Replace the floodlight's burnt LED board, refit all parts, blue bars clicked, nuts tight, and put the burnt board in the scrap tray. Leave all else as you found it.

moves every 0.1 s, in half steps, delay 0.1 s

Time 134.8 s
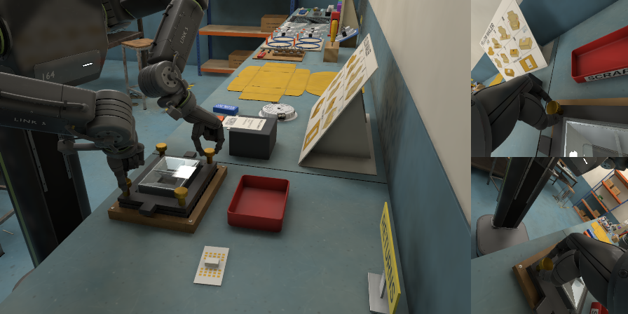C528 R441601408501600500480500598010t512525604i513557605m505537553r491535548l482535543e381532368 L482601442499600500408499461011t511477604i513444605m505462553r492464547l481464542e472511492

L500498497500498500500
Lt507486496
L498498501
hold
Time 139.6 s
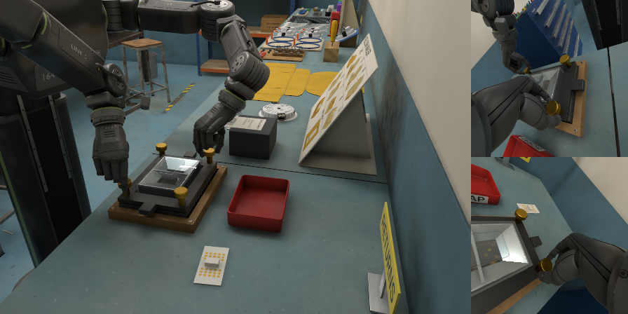C528 R441600409500600500526500403013t513521605i512557606m505536562r492534556l482533550e403507385 L482601441500600500589500545014t513479604i513443606m505463562r492466555l482467550e486539518

R498500501500460500500t501510497i502492497m500500499r500500499l501500499 L498500501500460500500t500501500i500503499
R498498501500426500500t501516496i502487496m500500497r500500497l501500498 L498498501499426498500t500496499i501508498m500500499l500500499
R498498501500394500500t501517495i502485495e415516435 L498498501499394498500t501494499i501509499m500500497r500500498l500500498e506460570
R497498503502376499500m500500497l501500498e376546411 L498498501499376498500t501493499i501510498l501500498
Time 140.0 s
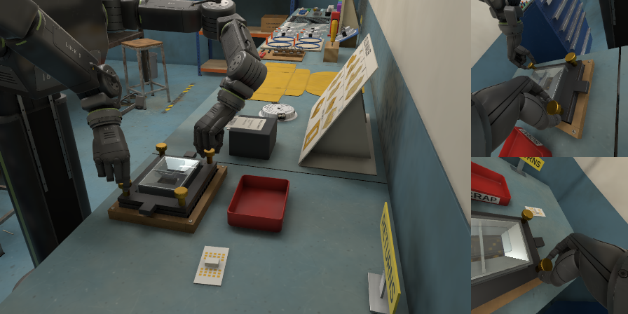C528 R441601408499600500550501414011t513522604i513555605m506536560r492534554l482533549e397505382 L482601441501600501575499566013t512479604i513444605m505463562r492466555l482467550e487536526

R498498501500386497500m500500497r500500498l500500498e369562411 L498498501498386501500t501491498i501511497m500500497r500500497l501500498
R497498500500406497500t501515496r500500498e384558433 L497498500497406503500t501490498i501512497m500500497l501500498
R497498500500424497500m500500497r500500498l500500498e405548454 L498498501497424500500t502488497i502512496r500500498l500500498
R498496501500432497500e419540469 L498498504498432501500t502485496i502513496m500500497r500500498l500500498e477404460
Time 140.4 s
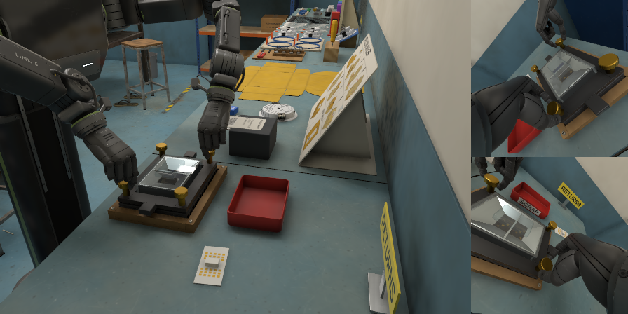C528 R441601408499600500589501455010t514523604i513556605m506537557r492533552l482533547e381512371 L482601441501600501526499596012t512479604i513446605m505463558r492466552l483467547e487525530

R498498501502428499500t500514496m500500498r500500498l500501498e425534476 L494498505501430502500r500500498l500500498e490458482
R497498500500418500500e436526483 L495498504500418503500t502485496m500500498r500500498e506526513
R498498501500408500500m500501498r500501498l500501498e454508492 L498498501498406501500t504486496i503514495m500500498r500500498l500499498
R497498503502408499500e480482501 L501496502496406498500m500500498r500499498
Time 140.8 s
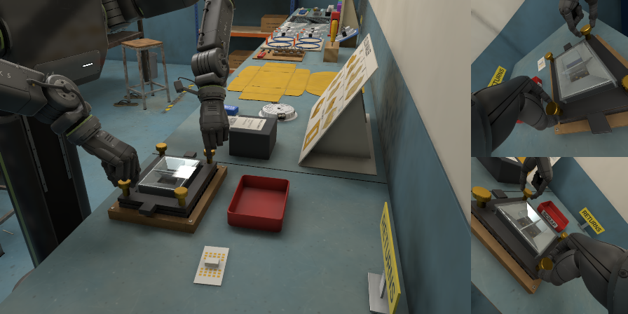C528 R441601408499600500600501502010t514524604i512556605m506537554r492533549l482534544e366519366 L482601442499600502480498598011t509478604i513445605m506463555r492467550l482467545e486518528

R497498503502416499500e508468509 L500496500497412497500
R499498498502426499500e514474507 L497496500497420497500
R502498499500430497500r500501499l500501499e506514498 L497496500499424498500t506487496i501515495m500499499r499499499l500499499
R502498499499418498500e494570484 L497498500500414500500e494510443
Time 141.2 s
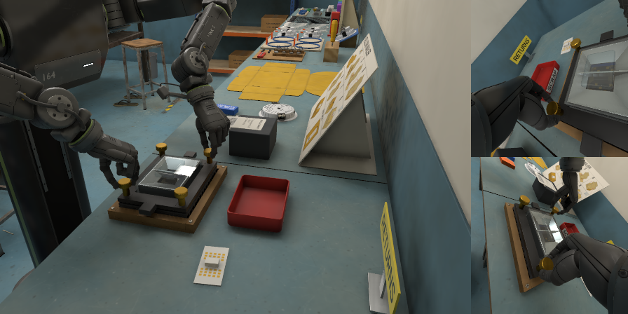C528 R441601408499600499587501549010t513524604i512557605m506537553r492534548l482534543e366516367 L482601442500600500435500576011t510478604i514446605m506463554r492466548l482466544e486524524

R498498501500400500500e500600482 L496498498501398502500e483488410
R497498500503380500500 L496498498503380500500e464458379
R496498501504368502500t498513496r499501499 L496498498503368500500e443434360
R496498501506366501500 L496498498502366499500e428434357
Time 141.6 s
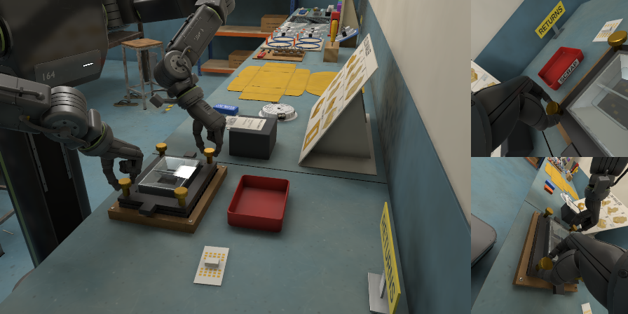C528 R441601408500600497555503584010t515524604i512557605m506537553r492535547l482535543e367527365 L482601442499600500407499537012t511478604i513446605m506462553r491465547l482465543e484522514

R497498503504378502500 L496496498502378499500e425446375
R497498503504406502500e578506521 L496496498502404499500e438466406
R498498501501444502500 L496496498502442499500
hold
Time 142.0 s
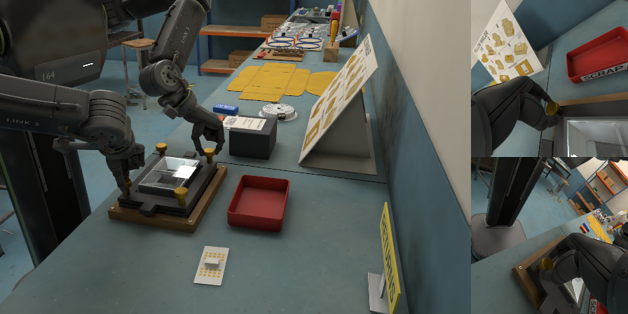C528 R441601408501600500487500599010t512525604i512557605m506537553r491536547l482535542e379532367 L482601442499600499405499468012t511478604i513446605m506462553r491465547l482465543e473512494

hold
hold
Lt506486497i502514496r500499500
L498498501500500500500
